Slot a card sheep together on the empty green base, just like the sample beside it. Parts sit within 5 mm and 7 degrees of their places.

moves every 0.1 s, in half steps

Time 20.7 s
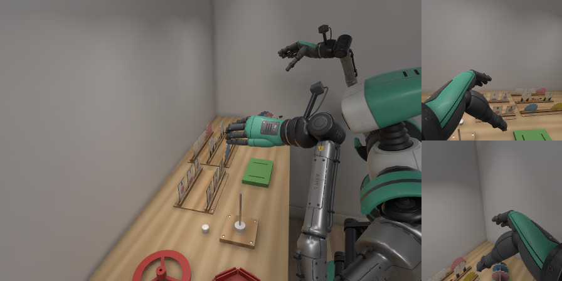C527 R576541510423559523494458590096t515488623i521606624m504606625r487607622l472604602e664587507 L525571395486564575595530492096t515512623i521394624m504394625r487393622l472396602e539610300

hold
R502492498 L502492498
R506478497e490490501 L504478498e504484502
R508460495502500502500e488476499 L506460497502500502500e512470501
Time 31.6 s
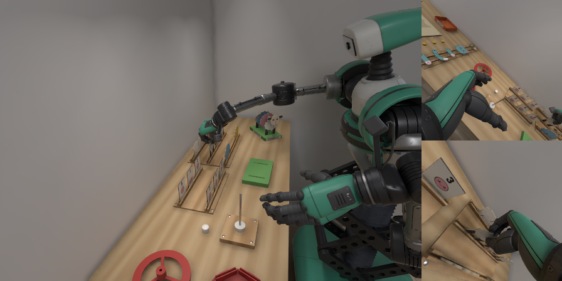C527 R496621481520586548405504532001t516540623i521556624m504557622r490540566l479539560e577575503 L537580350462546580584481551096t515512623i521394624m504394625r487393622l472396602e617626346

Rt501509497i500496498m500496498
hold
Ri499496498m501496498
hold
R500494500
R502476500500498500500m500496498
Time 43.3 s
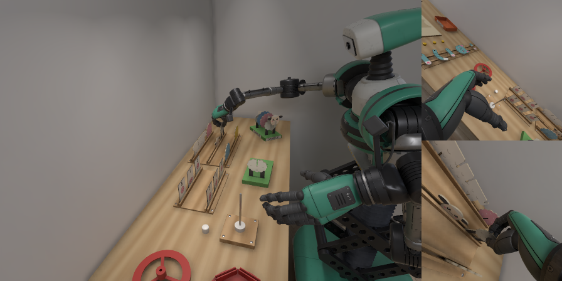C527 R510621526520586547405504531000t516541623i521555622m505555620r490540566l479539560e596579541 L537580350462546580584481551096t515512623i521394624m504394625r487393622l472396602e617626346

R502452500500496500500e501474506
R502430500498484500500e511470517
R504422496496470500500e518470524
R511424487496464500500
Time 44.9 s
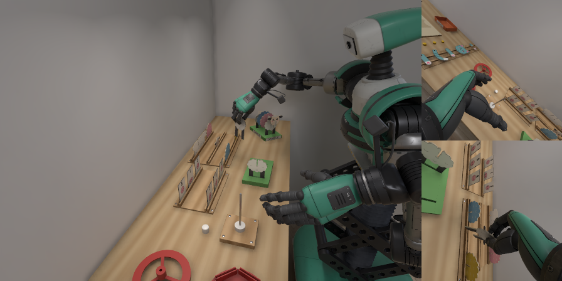C527 R529601491481589541417508444000t516541623i521555622m505554620r490540566l479539560e607574552 L537580350462546580584481551096t515512623i521394624m504394625r487393622l472396602e618626346

R540516435498462498500
R538516435498460496500
R538516435498460496500
R538516435498462496500
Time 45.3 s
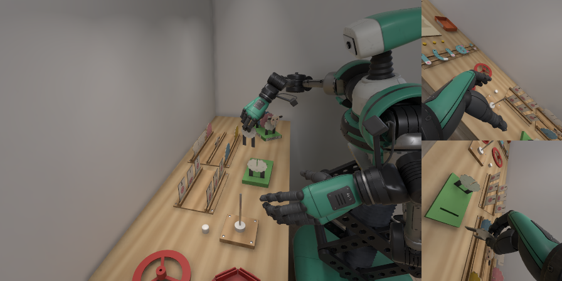C527 R538605475472590532439509421000t516541623i521555622m505554620r490540566l479539560e606576551 L537580350462546580584481551096t515512623i521394624m504394625r487393622l472396602e618626346

R538518437498464496500
R533520443498466496500
R528524450498468496500
R519530468500476498500e494508495
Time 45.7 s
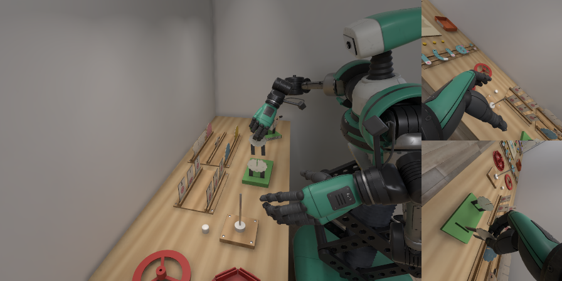C527 R545610463467591524461510409000t516541623i521555622m505554620r490540566l479539560e604579548 L537580350462546580584481551096t515512623i521394624m504394625r487393622l472396602e618626346

R512532481500484498500
R505520494
R502506498
hold
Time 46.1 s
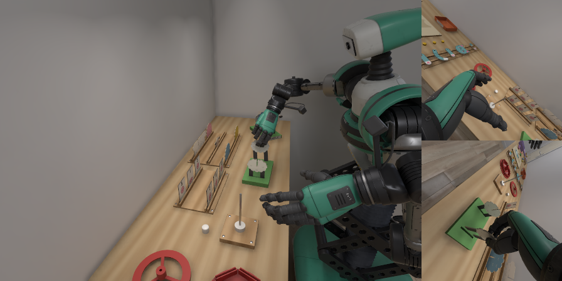C527 R547614461467592522468510406000t516541623i521555622m505554620r490540566l479539560e603580548 L537580350462546580584481551096t515512623i521394624m504394625r487393622l472396602e617626346

R500498500500498500500
hold
hold
R500502498506500497500
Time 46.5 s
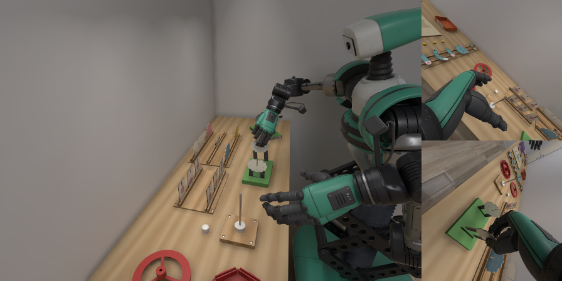C527 R547614460466592521468510406000t516541623i521555622m505554620r490540566l479539560e603580548 L537580350462546580584481551096t515512623i521394624m504394625r487393622l472396602e617626346

R501506494514500495500
R501510494512500495500
R500512498
R500514500
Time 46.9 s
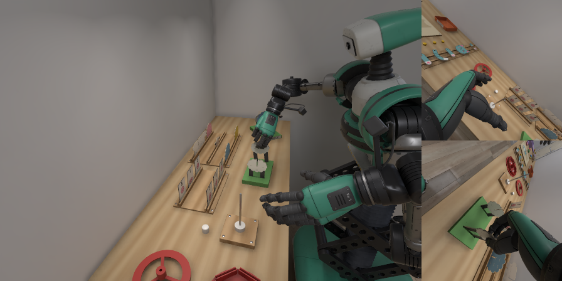C527 R547615460469591528469518407000t516541623i521555622m505554620r490540566l479539560e600580546 L537580350462546580584481551096t515512623i521394624m504394625r487393622l472396602e617626346

R500512500
R498508500500500502500
R498504500501500506500
R504506500503500510500
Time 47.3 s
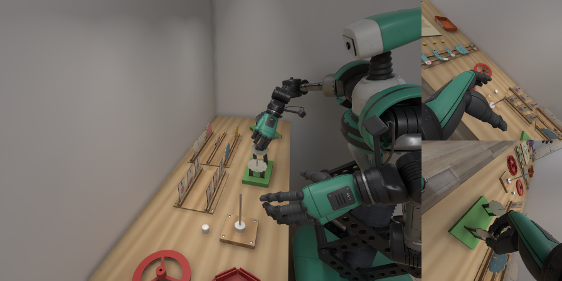C527 R546618460467590528469518407000t516541623i521555622m505554620r490540566l479539560e600581546 L537580350462546580584481551096t515512623i521394624m504394625r487393622l472396602e617626346

R510510499505500512500
R514512497505500512500
R512512495505500512500
R508512497
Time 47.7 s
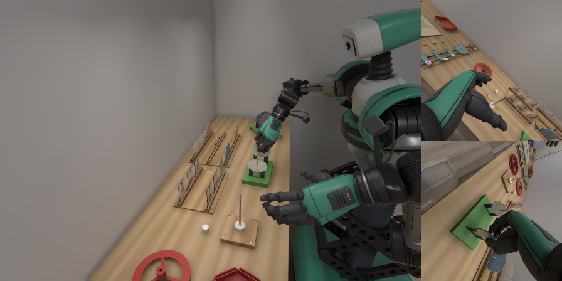C527 R548620459460586531467518407000t516541623i521555622m505554620r490540566l479539560e601582546 L537580350462546580584481551096t515512623i521394624m504394625r487393622l472396602e617626346

R502508498
R500504500
hold
hold
Rt500497500i500502500m500502500
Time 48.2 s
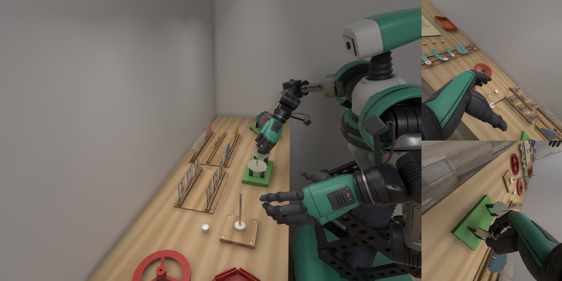C527 R548621459459585531467518407000t516541623i521555622m505554620r490540566l479539560e602583546 L537580350462546580584481551096t515512623i521394624m504394625r487393622l472396602e617626346

Rt501498499
hold
Rt501497500i499502500m500502500
Rt499495501
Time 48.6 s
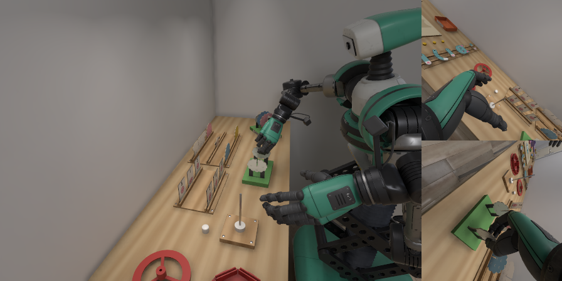C527 R548621459459586531467518407004t517538623i521557622m505556620r490540566l479539560e602583546 L537580350462546580584481551096t515512623i521394624m504394625r487393622l472396602e617626346

Rt498493501i500503501m500504502
Rt498494501i501504501m500504502
Rt498495501m499504502
Rm499504502
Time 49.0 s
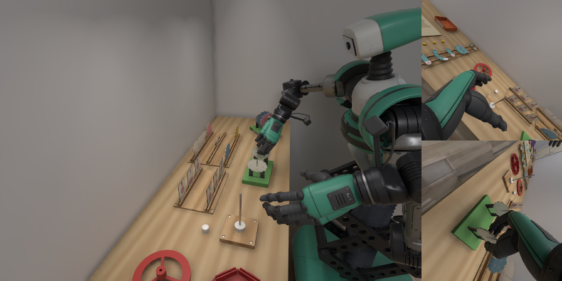C527 R548621459459586531467518407015t515531624i521562623m505561622r490540566l479539560e602583546 L537580350462546580584481551096t515512623i521394624m504394625r487393622l472396602e617626346

Ri500499500
hold
Rm500501501
hold
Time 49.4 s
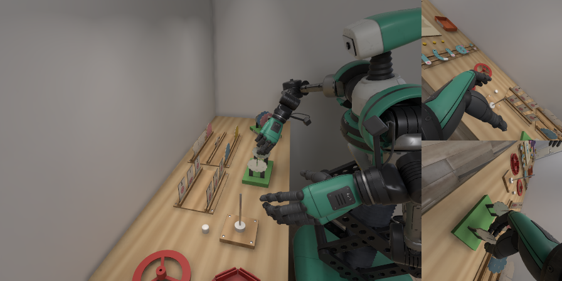C527 R548621459459586531467518407018t514529624i521561623m504563624r490540566l479539560e602583546 L537580350462546580584481551096t515512623i521394624m504394625r487393622l472396602e617626346

R502496500
R500474500500502500500m500501501
R498450500498506498500
R492436501495516492500
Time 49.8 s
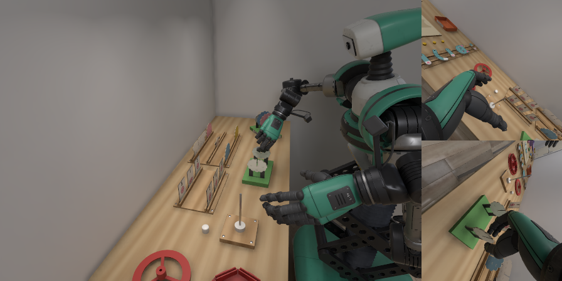C527 R548618459459586532466518408018t514529624i521561623m504565625r490540566l479539560e601581546 L537580350462546580584481551096t515512623i521394624m504394625r487393622l472396602e617626346

R485436507491526487500
R473444514489532485500
R460456521489534485500e485476491
R450470526487534485500
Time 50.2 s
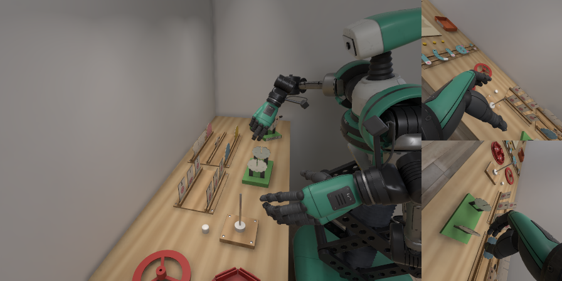C527 R544605462476591532448516416019t514529624i521561623m504565625r490540566l479539560e597576543 L537580350462546580584481551096t515512623i521394624m504394625r487393622l472396602e617626346

R445480531487534487500
R445492533487534489500
R443498533485532489500
R443506531485532489500
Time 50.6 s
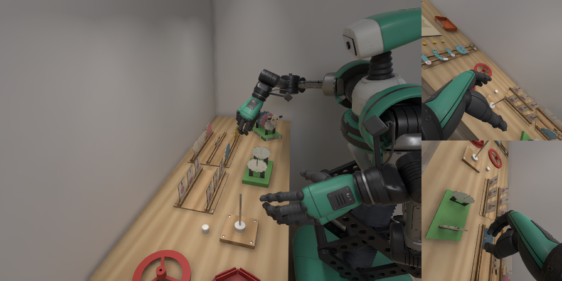C527 R533603468492596527431514429019t514529624i521561623m504565625r490540566l479539560e595575542 L537580350462546580584481551096t515512623i521394624m504394625r487393622l472396602e617626346

R445508533485534491500
R445508533485534493500
R445508533483532492500
R445508533482532494500
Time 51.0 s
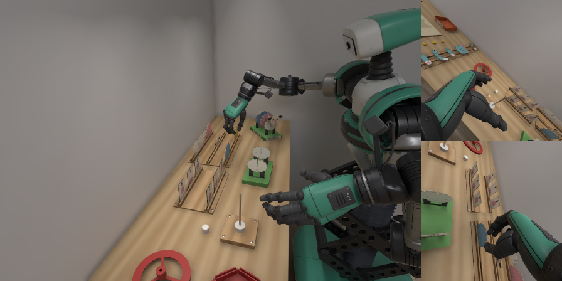C527 R521605475504599516417512446019t514529624i521561623m504565625r490540566l479539560e594577540 L537580350462546580584481551096t515512623i521394624m504394625r487393622l472396602e617626346

R447510534482534494500e496502496
R447510534482534496500e495500494
R447508534482532496500
R447508534482532498500
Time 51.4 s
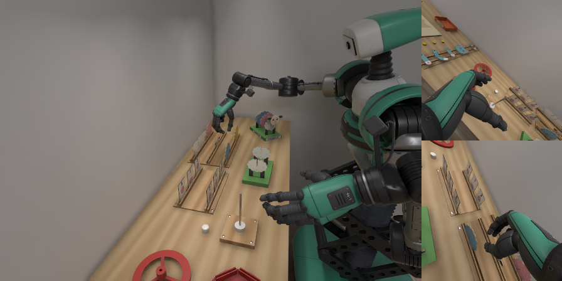C527 R511607480510599503407511464019t514529624i521561623m504565625r490540566l479539560e593578538 L537580350462546580584481551096t515512623i521394624m504394625r487393622l472396602e617626346

R447510534482534498500
R447510534482534500500
R449510534482534500500
R449510534482534502500
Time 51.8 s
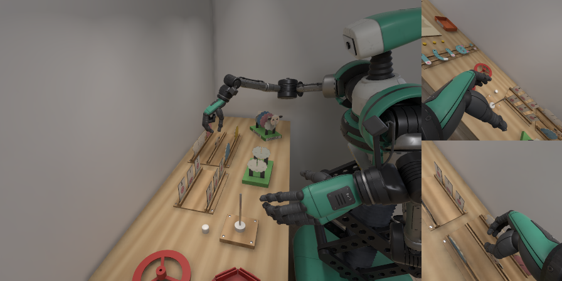C527 R499609487510598485401509488019t514529624i521561623m504565625r490540566l479539560e591579536 L537580350462546580584481551096t515512623i521394624m504394625r487393622l472396602e617626346

R449510534482534504500
R449512534482532504500
R451514534482532504500
R457516528484530505500
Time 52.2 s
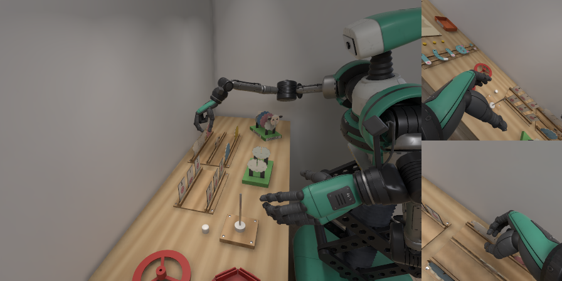C527 R488612494503595470401507511019t514529624i521561623m504565625r490540566l479539560e590581533 L537580350462546580584481551096t515512623i521394624m504394625r487393622l472396602e617626346

R464520525488528505500
R474524518490522505500
R485526509494514505500e504510502
R494518503
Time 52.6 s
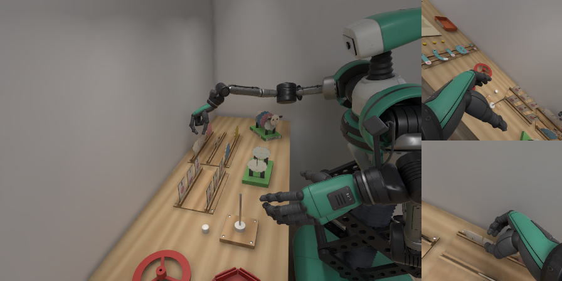C527 R482616497495593463404505526019t514529624i521561623m504565625r490540566l479539560e589583531 L537580350462546580584481551096t515512623i521394624m504394625r487393622l472396602e617626346

R500506502500502502500
hold
R502500500
R500500500
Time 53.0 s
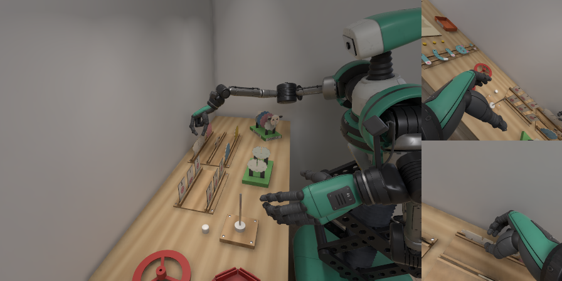C527 R482617497494593463404504527019t514529624i521561623m504565625r490540566l479539560e590583532 L537580350462546580584481551096t515512623i521394624m504394625r487393622l472396602e617626346

hold
R500510500
R502530502
R502544502
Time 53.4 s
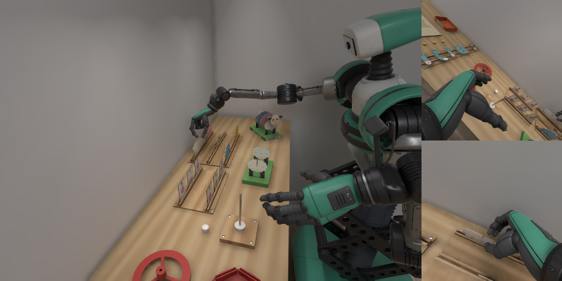C527 R482622497494593463404504527019t514529624i521561623m504565625r490540566l479539560e590585532 L537580350462546580584481551096t515512623i521394624m504394625r487393622l472396602e617626346

R500544502
R500532500
hold
hold
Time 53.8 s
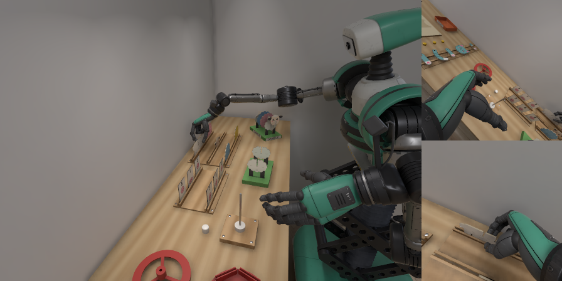C527 R482627498494593463404504527019t514529624i521561623m504565625r490540566l479539560e591587531 L537580350462546580584481551096t515512623i521394624m504394625r487393622l472396602e617626346

hold
R500500500t500505499i500498500m500496498
hold
Rt500505500i500498500m500496499
Rt501504500i500497500m500496498
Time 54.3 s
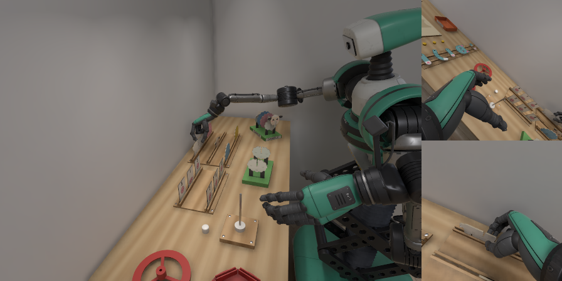C527 R482627498494593463404504527012t514533624i521559623m504561623r490540566l479539560e591587531 L537580350462546580584481551096t515512623i521394624m504394625r487393622l472396602e617626346

Rt501505499i500497499m500496498
Rt501506499i500497499m500496498
Rt501506499i500497499m500496498
Rt501505499m500496498
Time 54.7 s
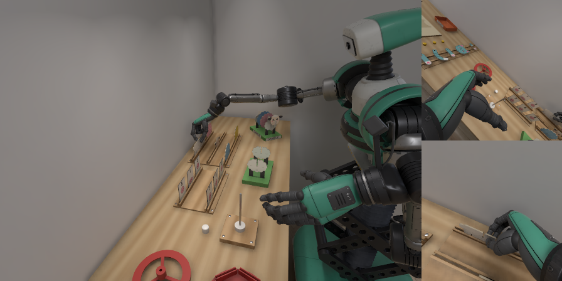C527 R482627498494593463404504527001t515539623i521555622m504556621r490540566l479539560e591587531 L537580350462546580584481551096t515512623i521394624m504394625r487393622l472396602e617626346

Rt501506499i500497500
Ri500497499m501496498
Ri500496499
hold
R502496500m500496498
